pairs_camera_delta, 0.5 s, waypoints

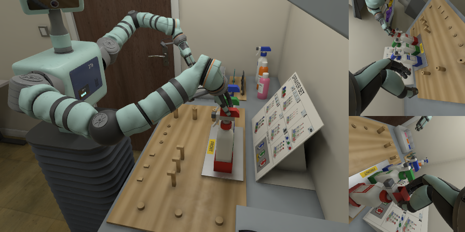R 176 -17 745, 45 81 37, 26 -51 82, 18, tips 12 23 104, 20 53 105, 5 54 105. L 79 -245 1114, 37 72 59, -36 -47 81, 36, tips 13 -15 105, 20 -64 106, 5 -63 105. Base. Camera 647, -5 -85 -52

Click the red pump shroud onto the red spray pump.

R: position x=+0 y=+15 z=+10 rotation rx=+0.1 ry=+0.0 rz=+0.0 grip=-15 thumb thumb_x=+2 thumb_y=+13 thumb_z=-4 index index_x=-1 index_y=-8 index_z=-2 middle middle_x=+0 middle_y=-6 middle_z=-3 | L: position x=+0 y=+0 z=+0 grip=+1 thumb thumb_x=+0 thumb_y=+0 thumb_z=+0 index index_x=+0 index_y=+0 index_z=+0 middle middle_x=+0 middle_y=+0 middle_z=+0 | base forward=+0 left=+0 turn_left=+0.0
